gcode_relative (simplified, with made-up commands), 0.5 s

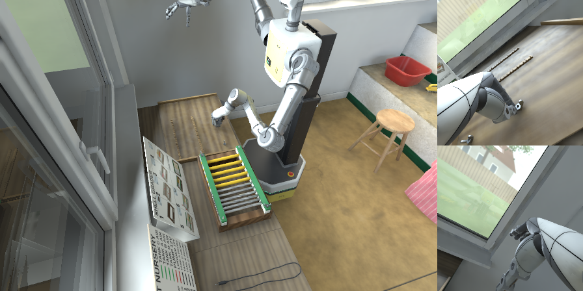R 589 -355 492, 43 0 -90, 89 -15 43, 104, tips 9 -10 133, 25 112 135, 7 113 135, -11 113 131. L 474 79 30, 0 0 -100, -100 2 0, 0, tips 18 -45 133, 18 -58 135, 7 -47 74, -11 -44 66. Base. Camera 810 1207 1101, -20 -66 -73, -96 28 0

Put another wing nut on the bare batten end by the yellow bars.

T2 G91 G1 X-0.4 Y0.1 Z13.1
T2 M100 (index) 0.4 1.0 -0.1
T2 M100 (middle) 0.1 -0.7 -5.5
T2 M100 (ring) 0.0 -1.2 -3.0
